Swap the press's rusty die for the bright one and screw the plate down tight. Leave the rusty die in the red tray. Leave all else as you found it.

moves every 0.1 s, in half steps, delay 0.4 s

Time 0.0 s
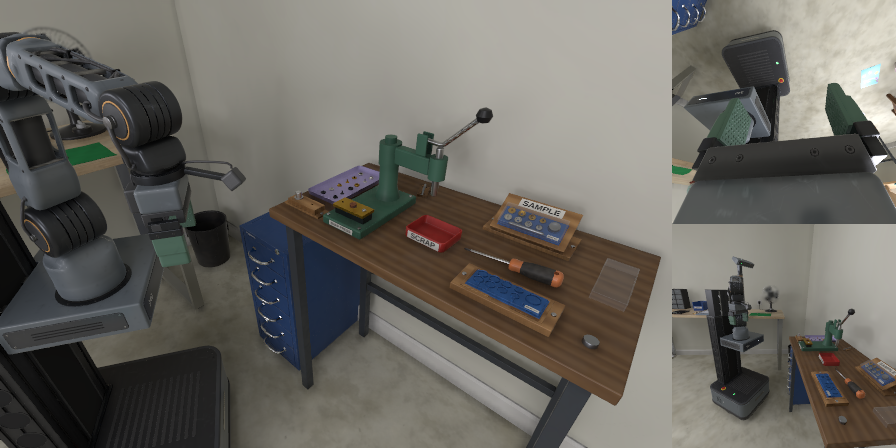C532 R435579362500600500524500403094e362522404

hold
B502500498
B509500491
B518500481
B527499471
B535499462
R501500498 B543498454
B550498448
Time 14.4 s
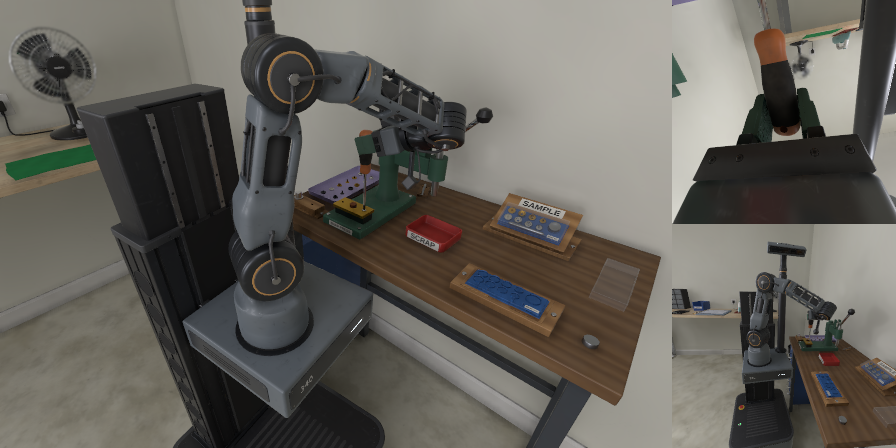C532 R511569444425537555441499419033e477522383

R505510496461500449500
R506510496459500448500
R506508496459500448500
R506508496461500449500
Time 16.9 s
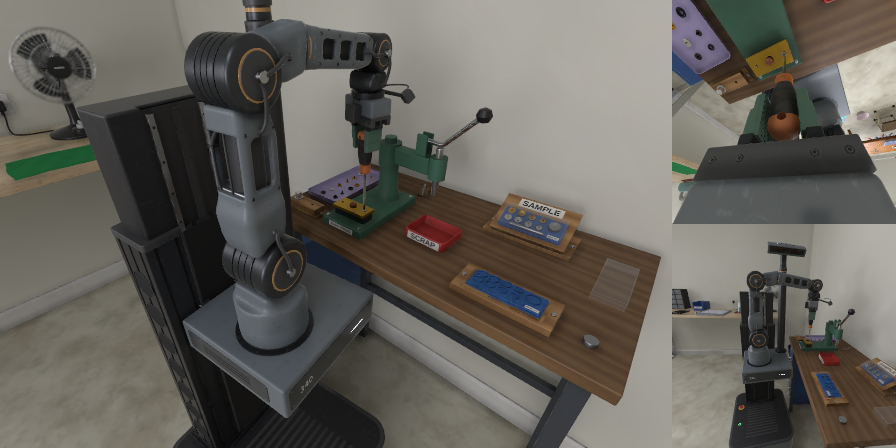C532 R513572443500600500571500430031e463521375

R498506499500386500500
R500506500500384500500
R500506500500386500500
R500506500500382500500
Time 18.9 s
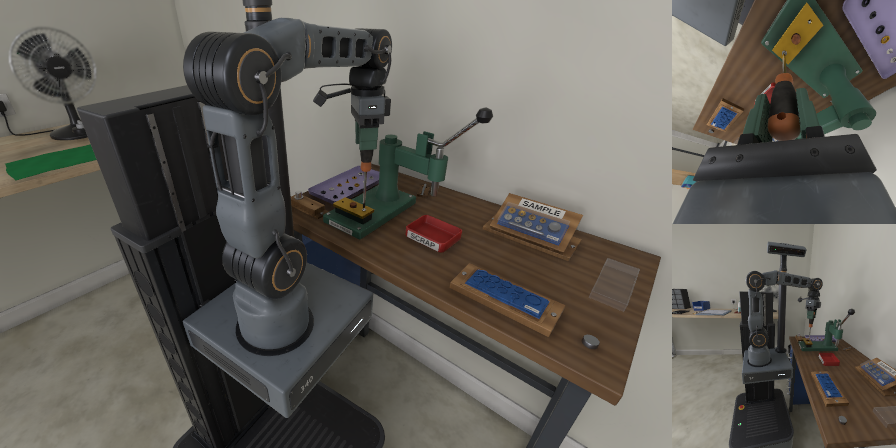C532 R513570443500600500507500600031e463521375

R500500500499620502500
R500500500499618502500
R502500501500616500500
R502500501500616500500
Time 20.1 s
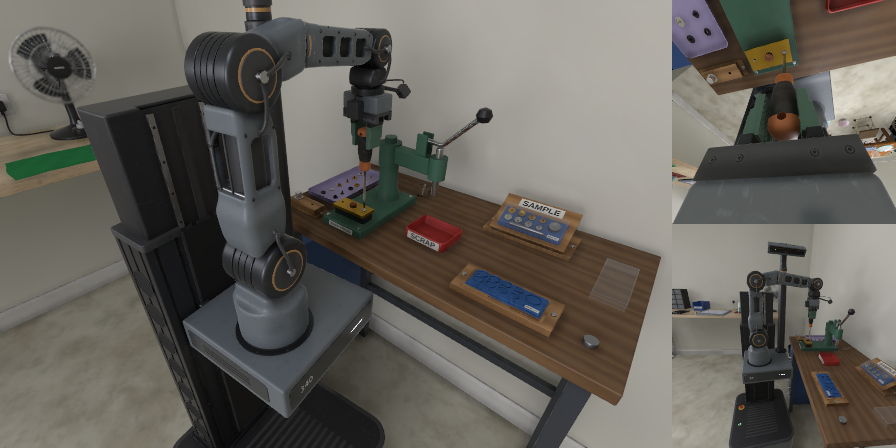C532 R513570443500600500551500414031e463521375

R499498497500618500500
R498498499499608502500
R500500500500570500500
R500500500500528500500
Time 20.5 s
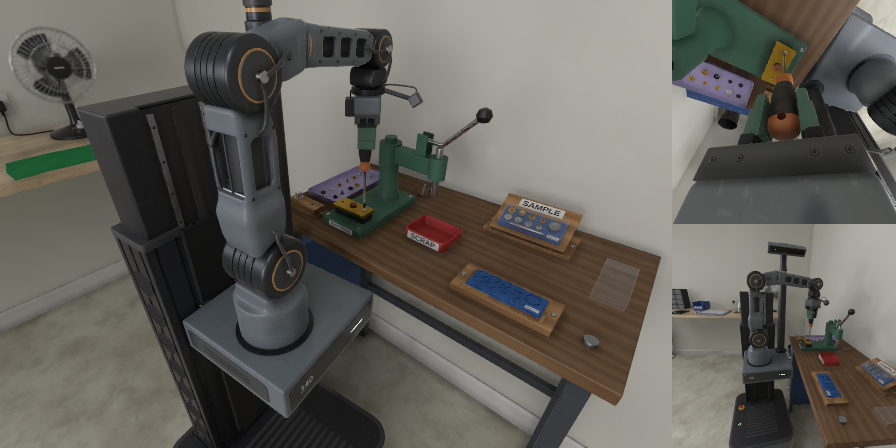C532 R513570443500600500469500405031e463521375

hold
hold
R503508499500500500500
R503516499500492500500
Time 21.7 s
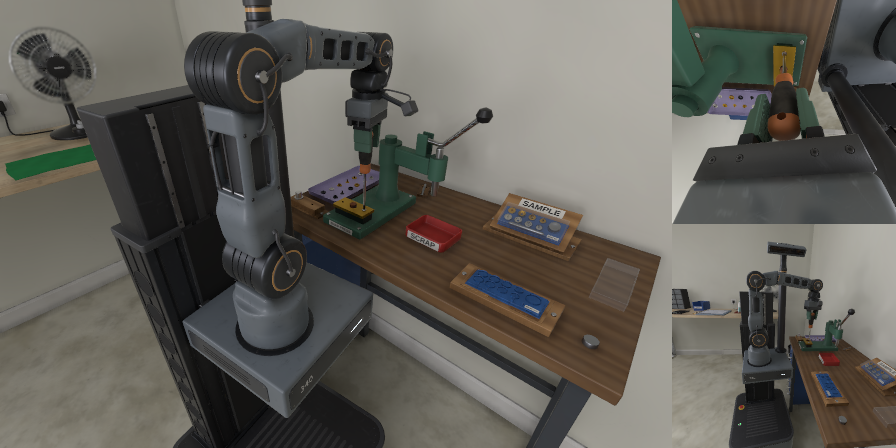C532 R513572443500600500471500404031e463521375

R500504500498376499500
R499504497501376498500
R501504498500376500500
R501504498500376500500
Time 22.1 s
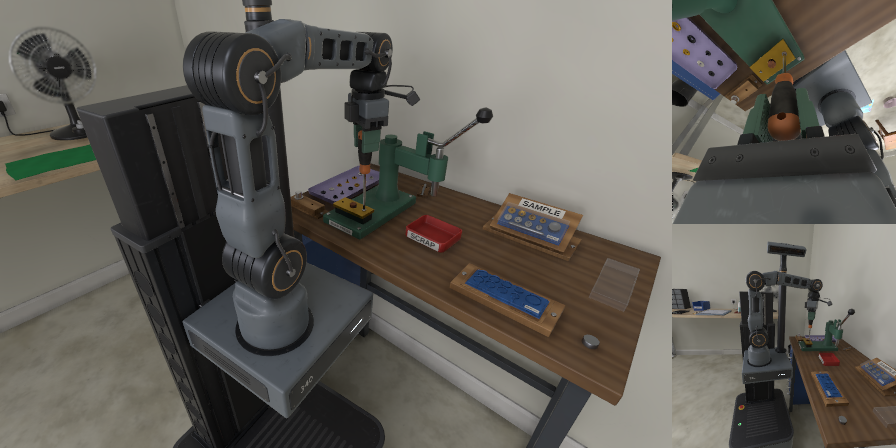C532 R513572443500600500555500416031e463521375

R500504500498376499500
R498504499499378497500
R501504498501376498500
R501504498500378500500
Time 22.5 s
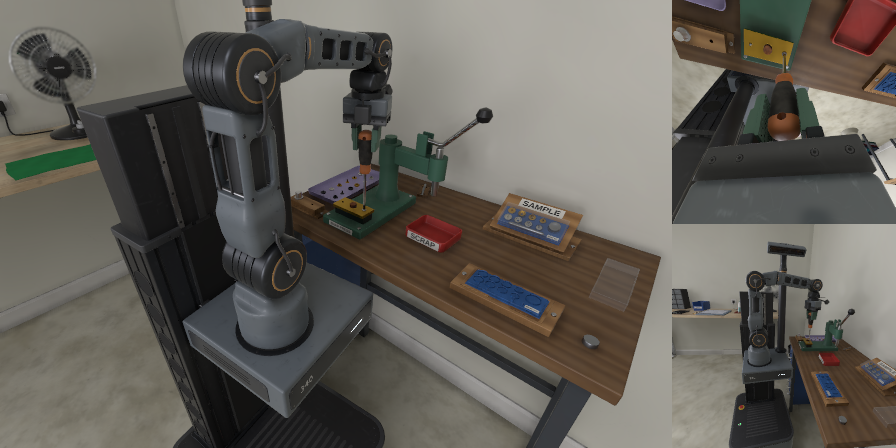C532 R513572443500600500599500490031e463521375

R501504498500376500500
R500504500499374497500
R501504498501376498500
R503504499500376500500
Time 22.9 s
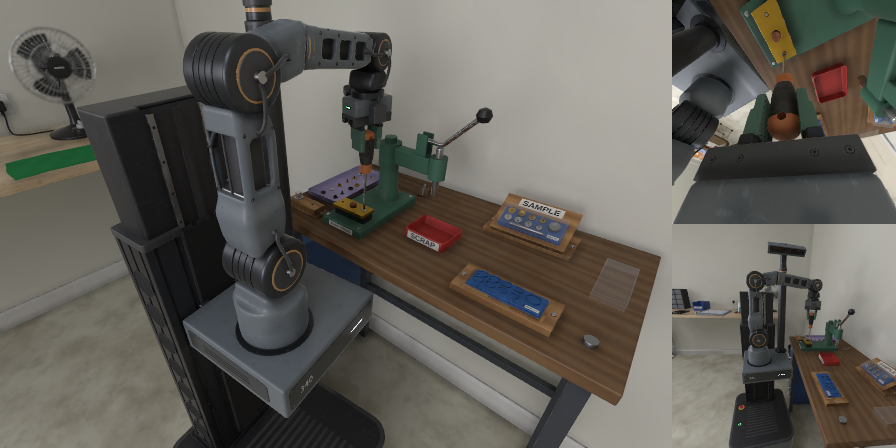C532 R513572443500600500579500561031e463521375

R503504499500376500500
R500502500499388497500
R500498500501446498500
R500492500500512500500
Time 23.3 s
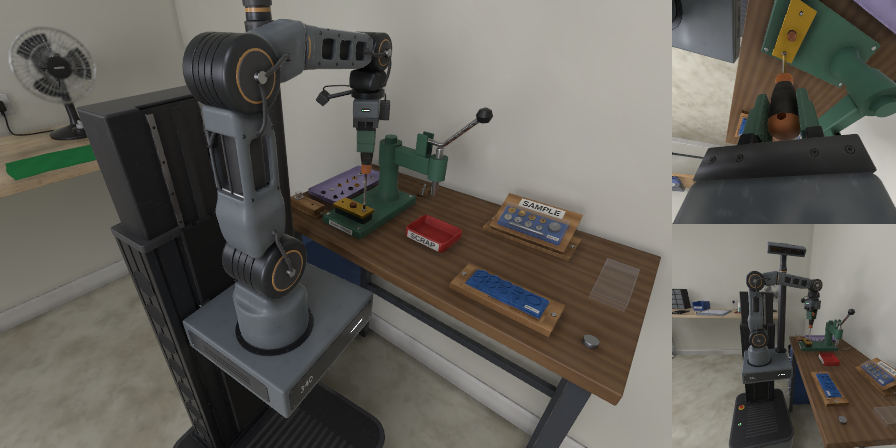C532 R513572442500600500493500600031e463521375

R500488500500568500500
R498490499500600500500
R500496500500614500500
R500498500499616502500
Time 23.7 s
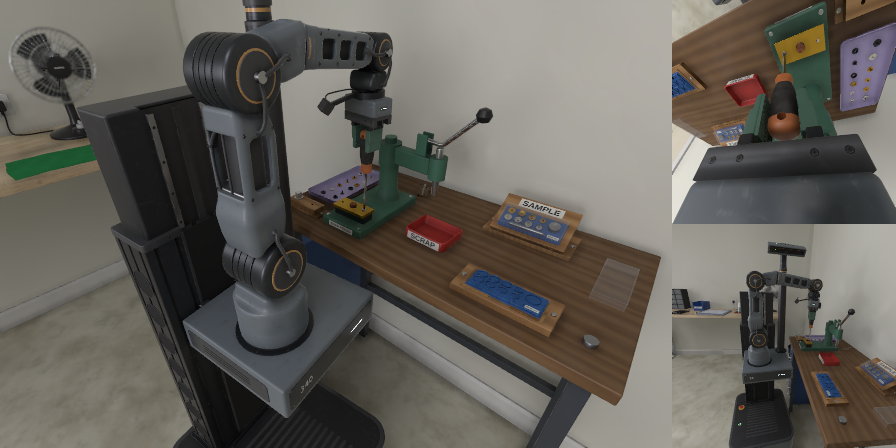C532 R513572442500600500439500579031e463521375

R500500500499616502500
R500500500500616500500
R500500500500618500500
R499498502500618500500
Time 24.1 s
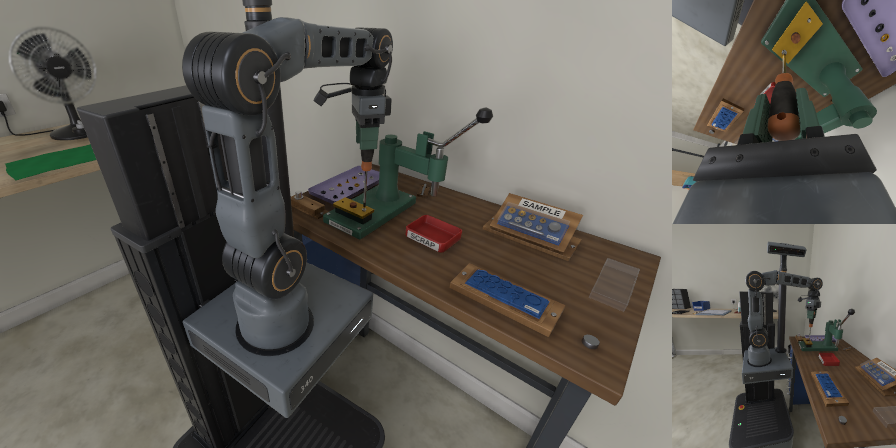C532 R513570442500600500497500600031e463521375

R499498502499618502500
R500500500499618502500
R500500500500616500500
R500500500500616500500
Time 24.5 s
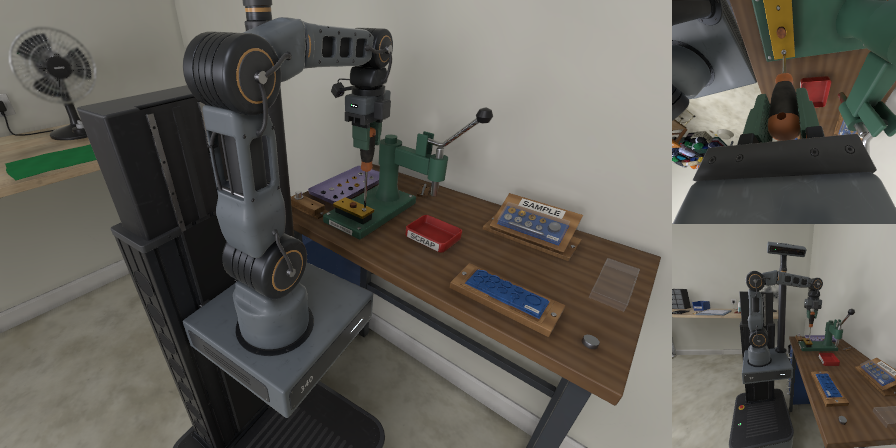C532 R513570443500600500579500561031e463521375

R500500500500616500500
R500500500499618502500
R500498500499618502500
R500498500500616500500
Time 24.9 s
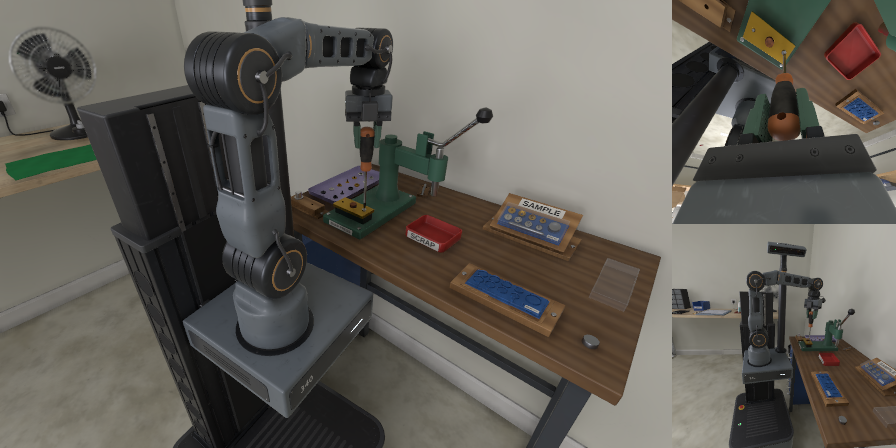C532 R513570443500600500598500481031e463521375

R500500500500618500500
R500500500500618500500
R502500501500618500500
R503498499500616500500
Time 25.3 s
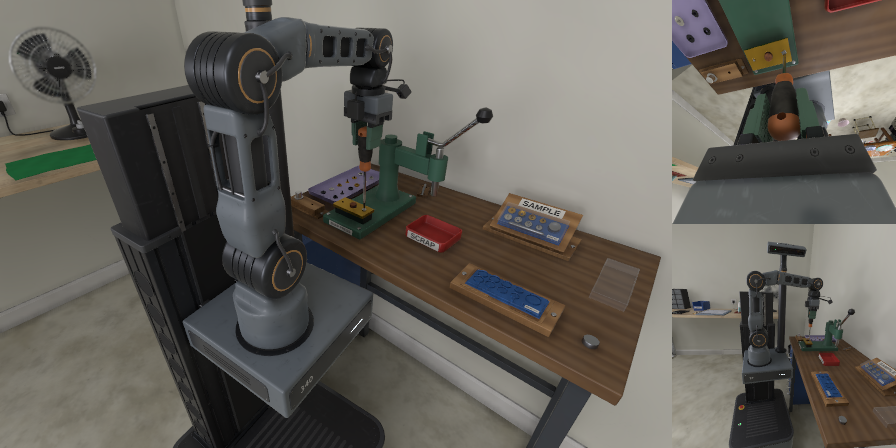C532 R513570443500600500560500420031e463521375

R501498498500616500500
R498500499500612500500
R498500499500572500500
R500500500500528500500
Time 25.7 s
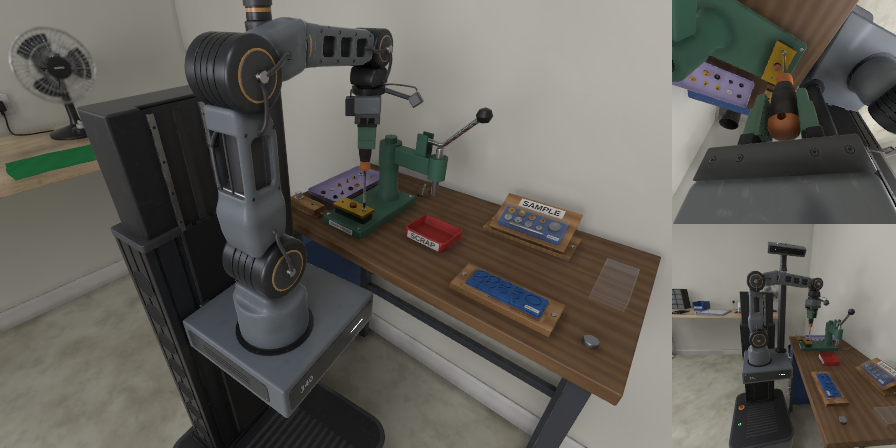C532 R513570443500600500470500404031e463521375

hold
hold
R500508500
R500516500500492500500
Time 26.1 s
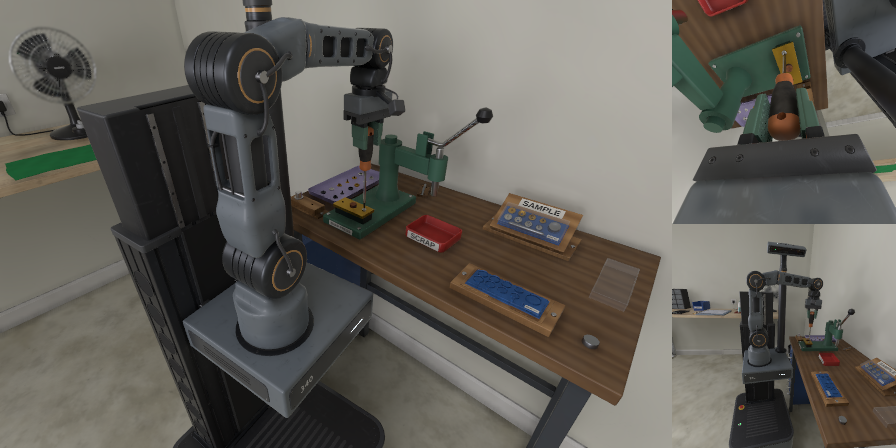C532 R513570443500600500420500441031e463521375

R500512500500452500500
R500506500500408500500
R500504500501382498500
R500504500500376500500
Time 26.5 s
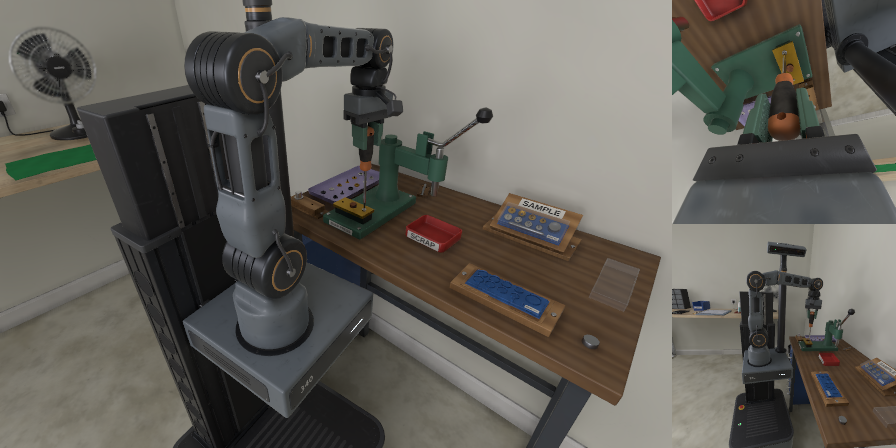C532 R513571443500600500419500441031e463521375

R500504500500376500500
R500504500500376500500
R498504499501376498500
R498504499501376498500
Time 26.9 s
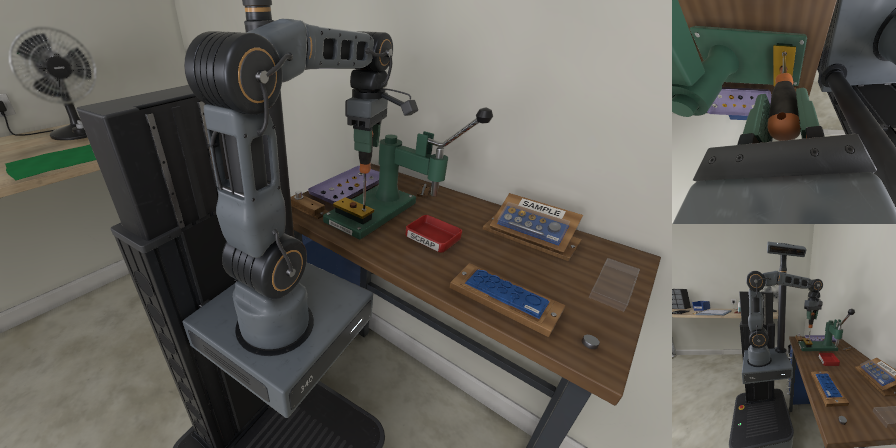C532 R513572443500600500471500404031e463521375

R498504499500376500500
R500504500498376499500
R500504500500378500500
R498504499500378500500
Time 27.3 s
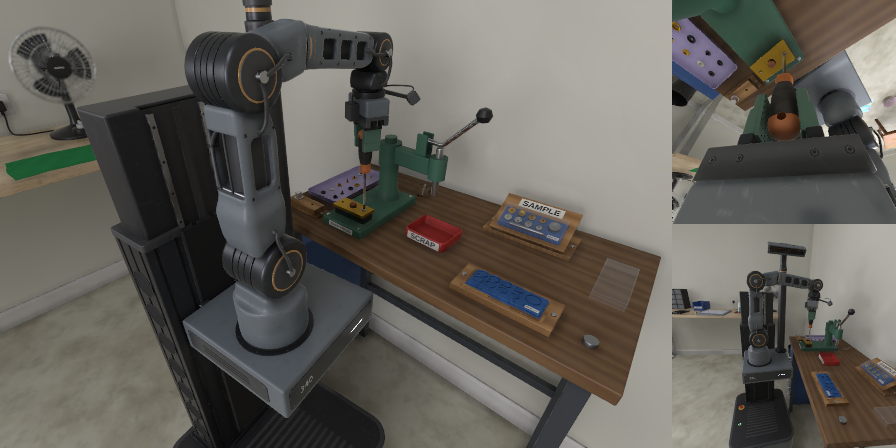C532 R513572443500600500555500417031e463521375

R500504500500376500500
R499504497501376498500
R501504498500376500500
R501504498500376500500
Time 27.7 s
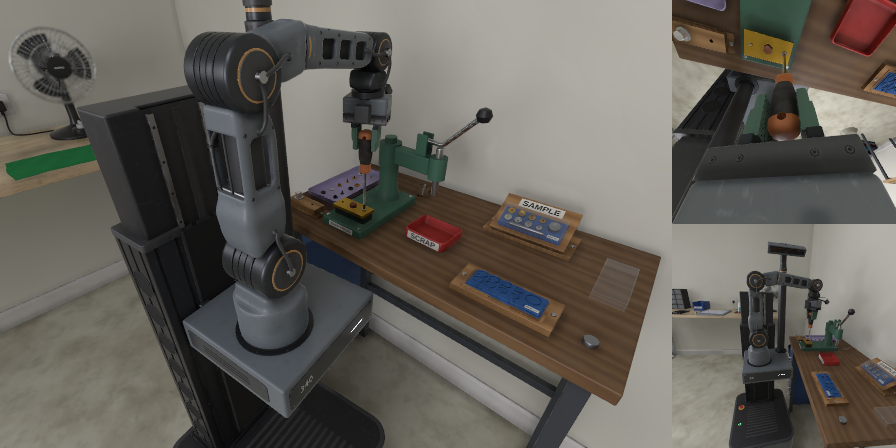C532 R513572443500600500598500478031e463521375

R501504498498376499500
R501504498501378498500
R501504498501378498500
R502504501500378500500
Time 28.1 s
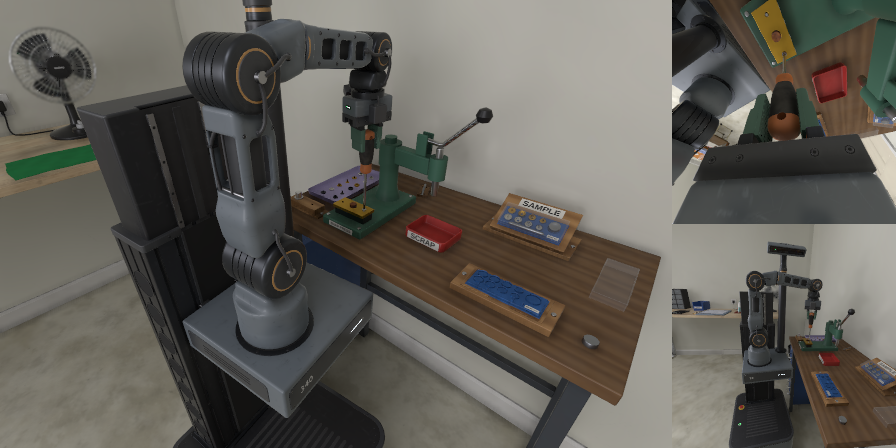C532 R513572443500600500572500570031e463521375

R502504501498376499500
R502504501501388498500
R501498498501442498500
R501492498500510500500
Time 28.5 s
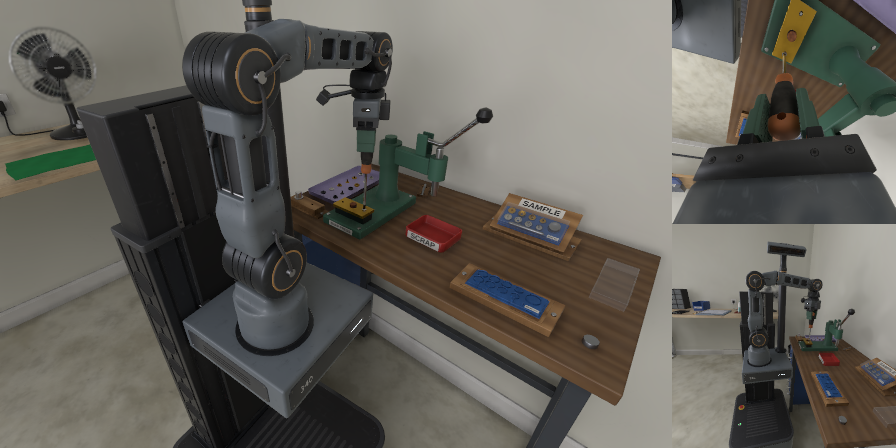C532 R513572442500600500493500600031e463521375

R500490500500568500500
R498492499500600500500
R497496501500612500500
R499498502500616500500
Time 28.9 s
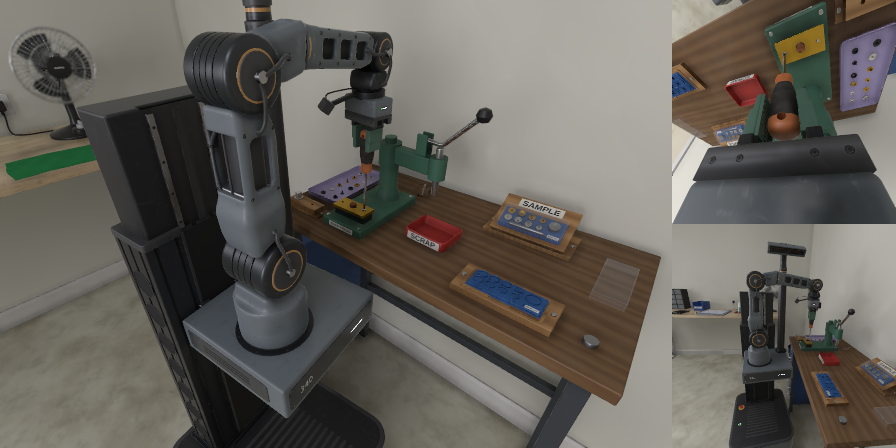C532 R513571442500600500441500581031e463521375

R500498500500618500500
R500500500499618502500
R500500500499618502500
R499500502499620502500
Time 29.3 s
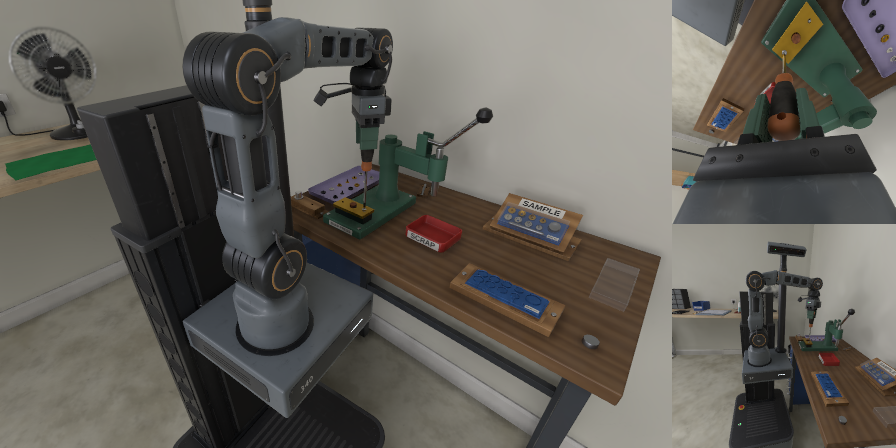C532 R513570442500600500507500600031e463521375

R499498502500620500500
R500498500500616500500
R500500500500616500500
R500500500500618500500
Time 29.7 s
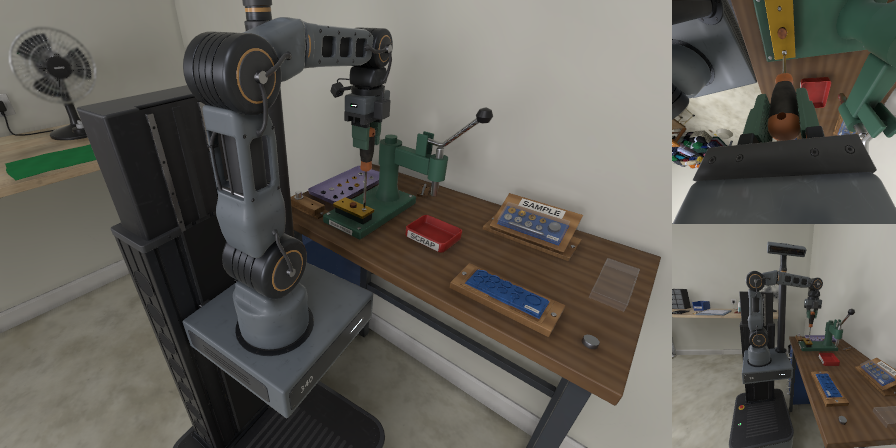C532 R513570443500600500579500561031e463521375

R500500500500618500500
R502498501499618502500
R502500501499618502500
R502500501500616500500
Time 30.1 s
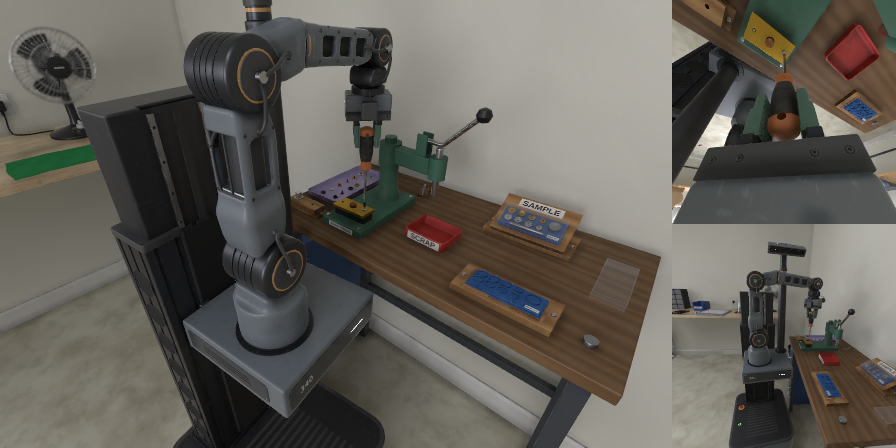C532 R513570443500600500598500482031e463521375

R500500500500616500500
R500498500500616500500
R501500498500620500500
R501500498500618500500
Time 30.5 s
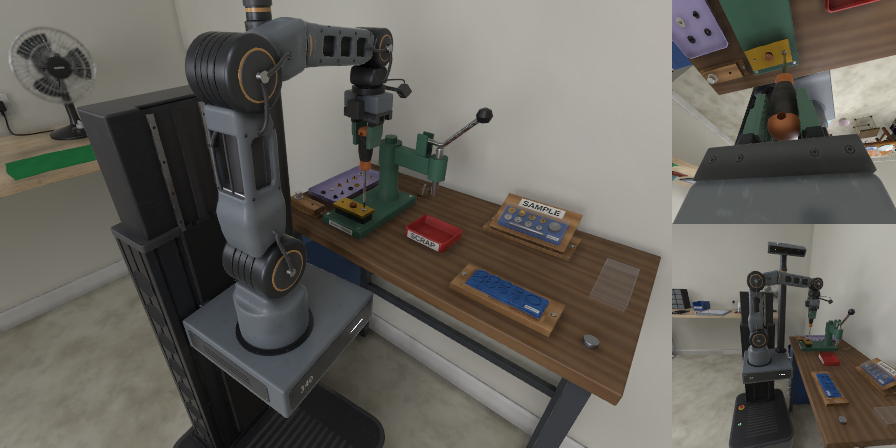C532 R513570443500600500560500420031e463521376

R501498498500616500500
R500498500500610500500
R500500500500570500500
R500500500500528500500
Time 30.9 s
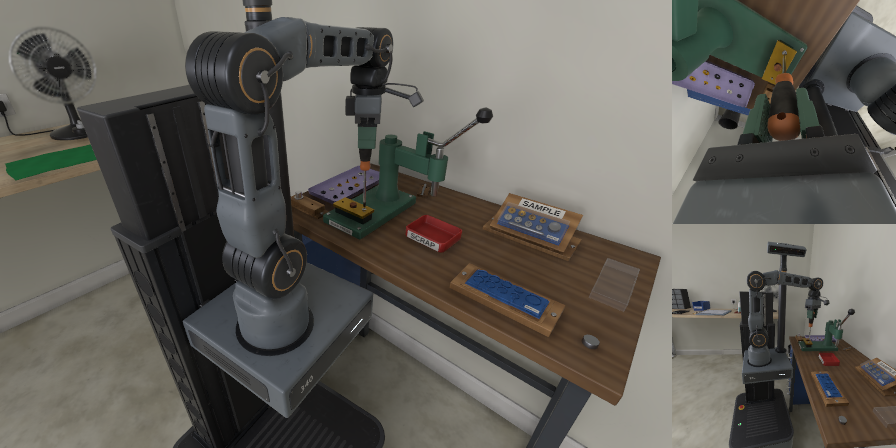C532 R513570443500600500470500405031e463521375

hold
hold
R498508499
R498516499500492500500
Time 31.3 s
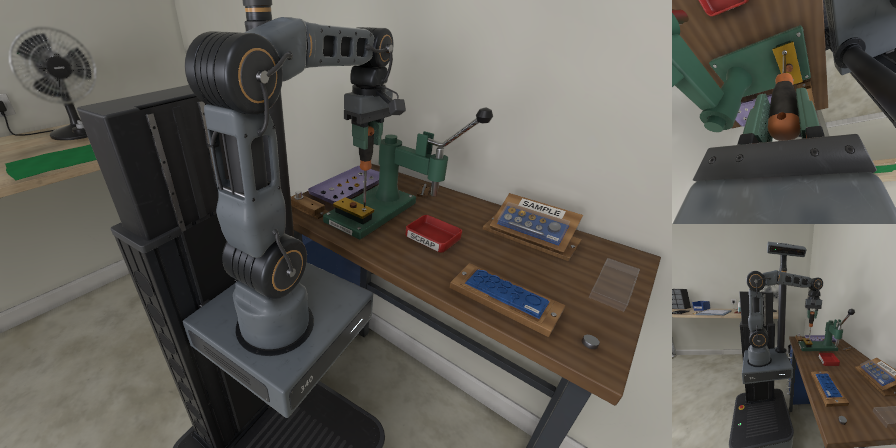C532 R513570443500600500421500439031e463521375

R500512500500452500500
R500504500500406500500
R500504500500382500500
R500504500500378500500
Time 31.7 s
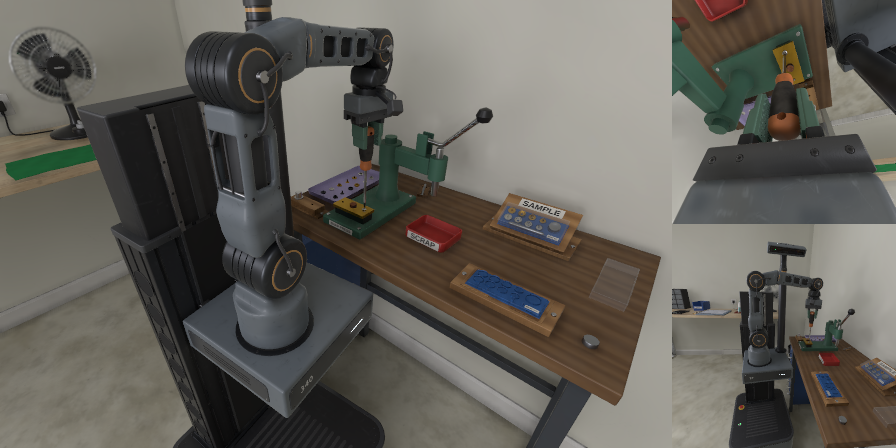C532 R513571443500600500419500441031e463521375

R500504500500376500500
R499504502500376500500
R497504501500378500500
R498504499500376500500
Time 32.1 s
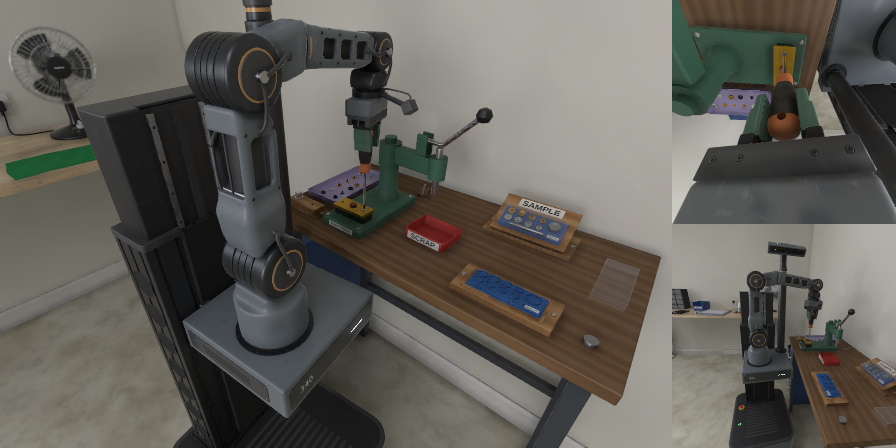C532 R513572443500600500471500404031e463521375

R498504499500376500500
R498504499500376500500
R498504499500376500500
R498504499500376500500
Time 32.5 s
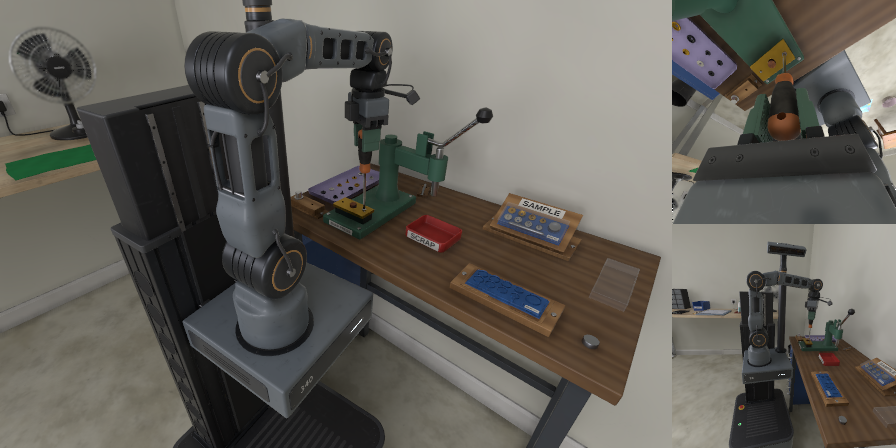C532 R513572443500600500555500416031e463521375

R501504498500376500500
R501504498500374500500
R501504498500374500500
R500504500500376500500
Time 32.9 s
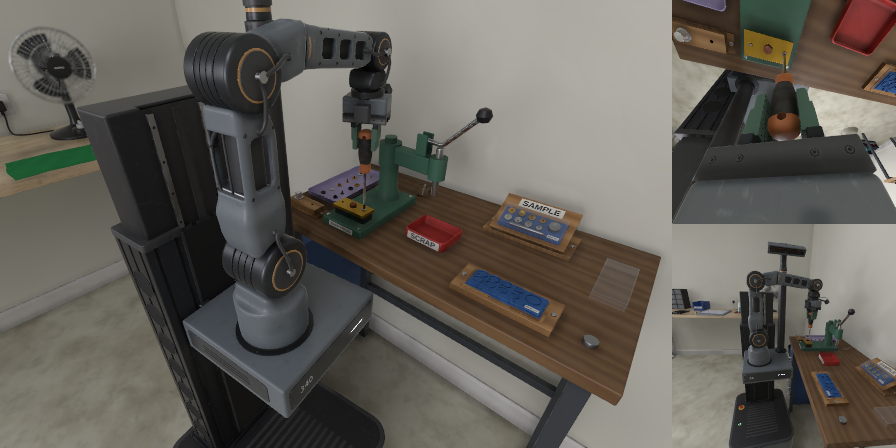C532 R513571443500600500599500489031e463521375

R500504500500378500500
R501504498500376500500
R501504498501376498500
R501504498500376500500
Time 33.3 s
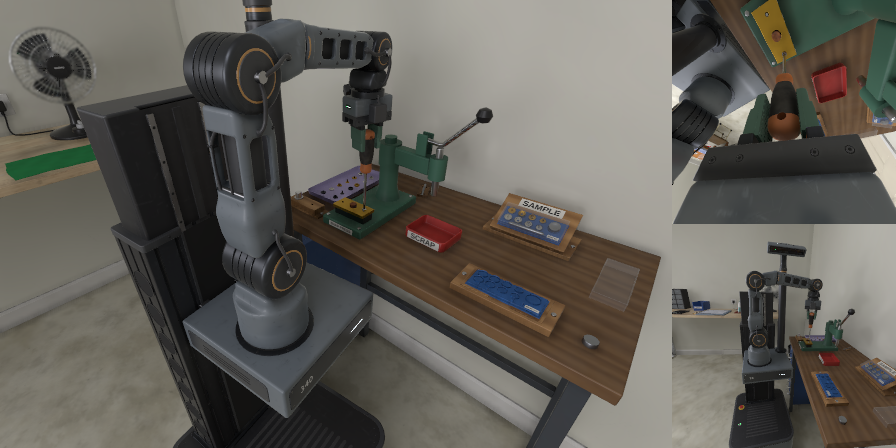C532 R513571443500600500572500569031e463521375

R502504501500376500500
R502502501500388500500
R500498500500442500500
R500492500500510500500
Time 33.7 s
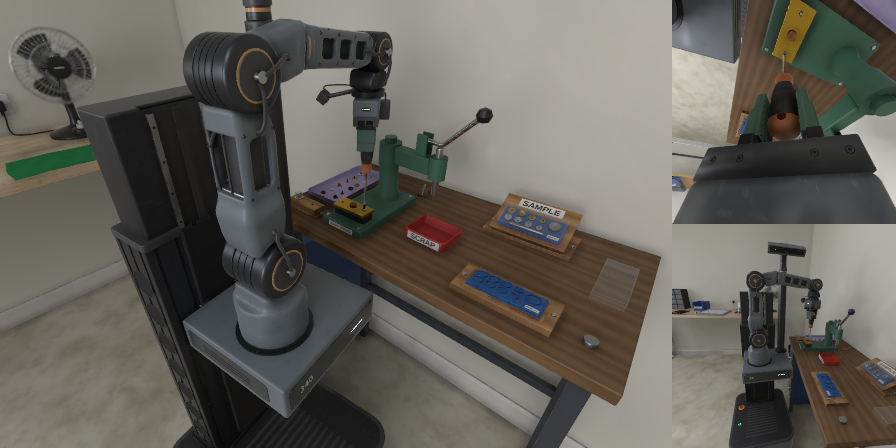C532 R513571442500600500493500600031e463521375

R498490499500568500500
R498492499500600500500
R500496500500614500500
R500498500500616500500
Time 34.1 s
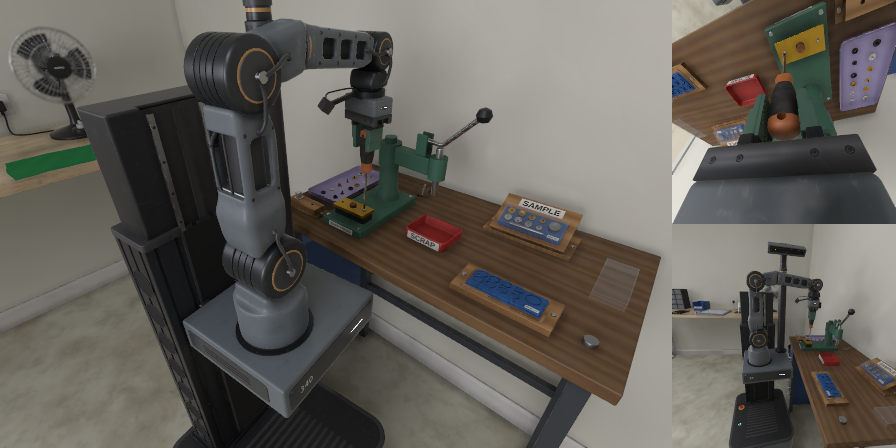C532 R513571443500600500441500580031e463521375

R500498500500618500500
R497498501500618500500
R499500502499618502500
R499500502499616502500
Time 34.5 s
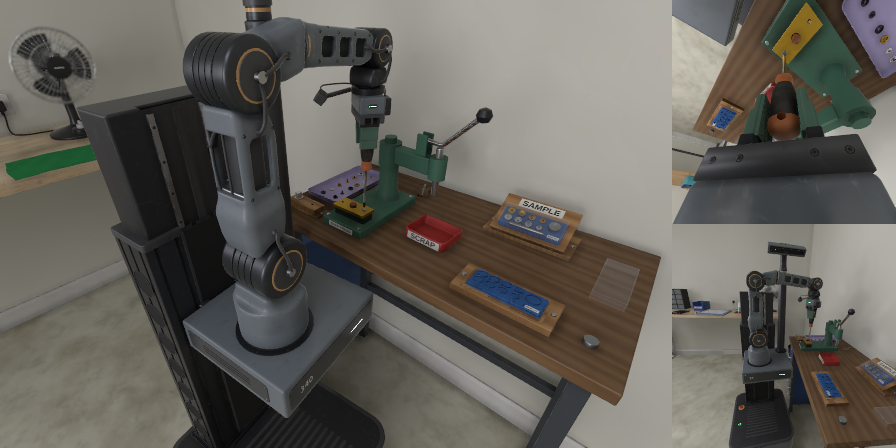C532 R513570443500600500497500600031e463521375

R500500500499618502500
R500498500500618500500
R500500500500616500500
R502500501500616500500
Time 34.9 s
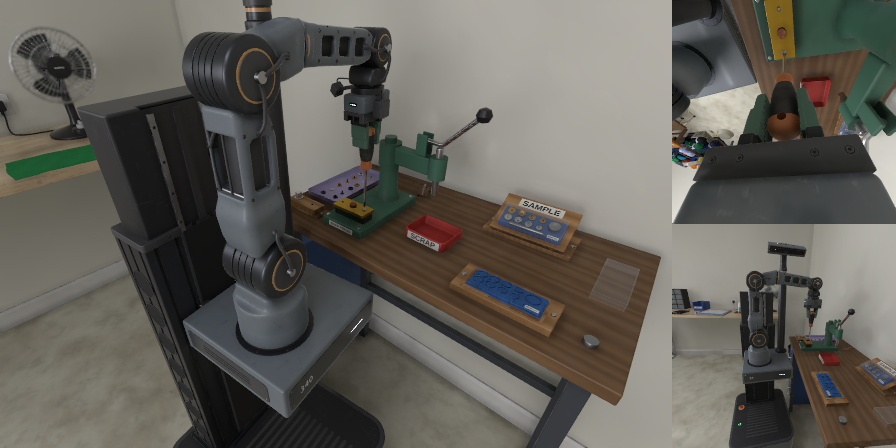C532 R513570443500600500579500561031e463521375

R502500501500616500500
R502498501500620500500
R500498500499618502500
R500500500499618502500
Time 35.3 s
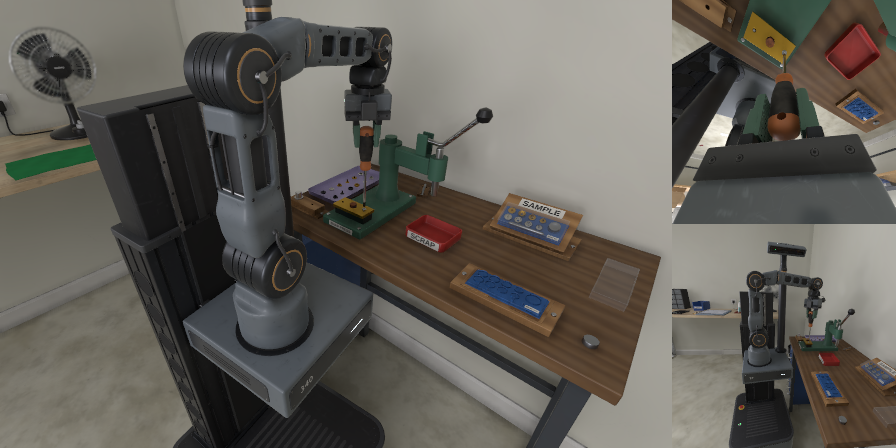C532 R513570443500600500598500482031e463521375

R500500500500618500500
R501500498500618500500
R501500498500616500500
R501500498500618500500
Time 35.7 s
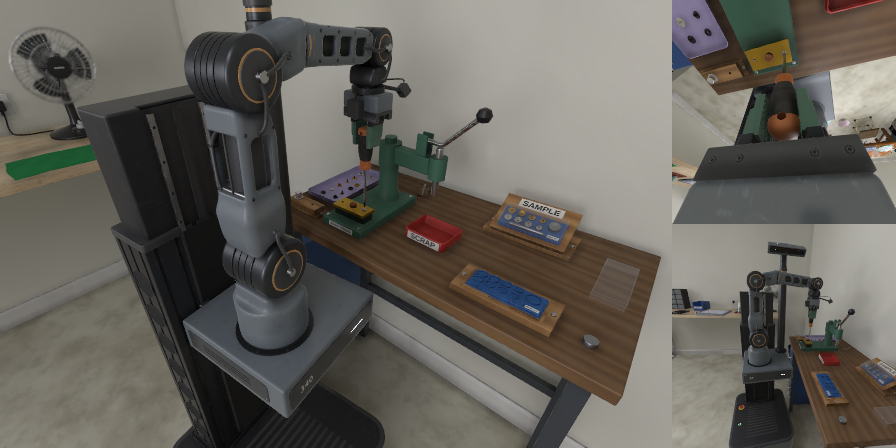C532 R513570443500600500560500420031e463521375

R500498500500618500500
R500498500500612500500
R501500498500570500500
R501500498500528500500
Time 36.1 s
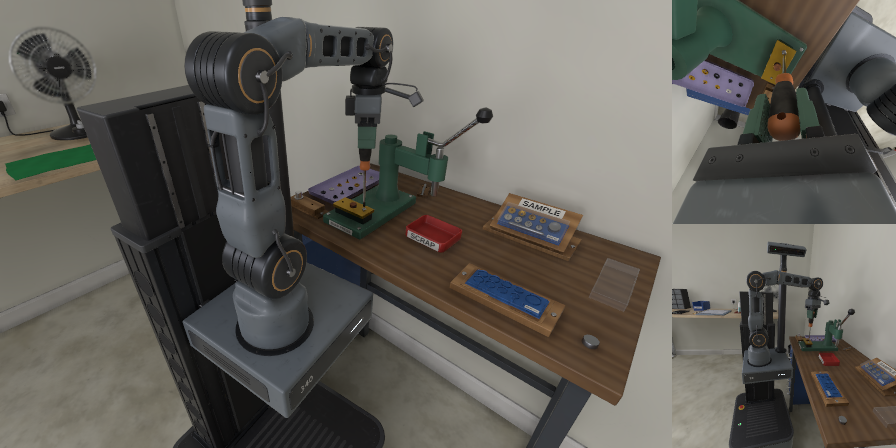C532 R513570443500600500471500404031e463521375

hold
hold
R500508500500500500500
R500516500500492500500
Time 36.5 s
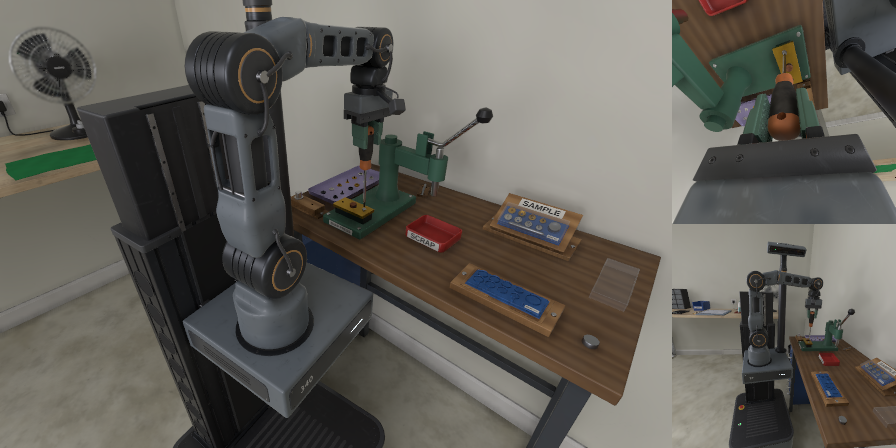C532 R513570443500600500421500439031e463521375

R499514502500452500500
R499506502500408500500
R499504502500384500500
R500504500500378500500
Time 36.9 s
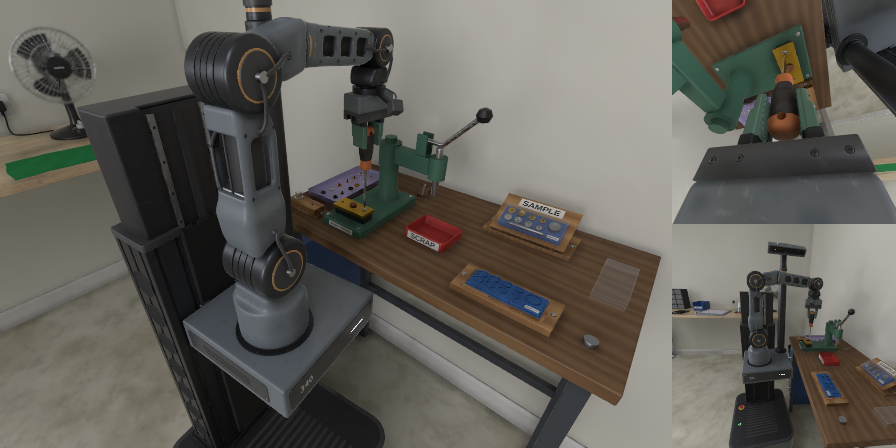C532 R513571443500600500420500441031e463521375

R500504500500376500500
R498504499500376500500
R497504501500378500500
R498504499500376500500
